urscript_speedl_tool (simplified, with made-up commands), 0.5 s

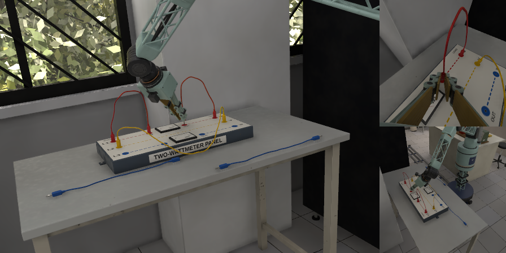R -77 419 1511, 34 77 54, 83 2 -56, 11. Camera 521, -3 30 95, 100 9 0

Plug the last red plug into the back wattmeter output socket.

speedl(in_tool([-0.015, 0.000, 0.020, 0.00, 0.00, 0.00]), a=5)
rq_move(255)
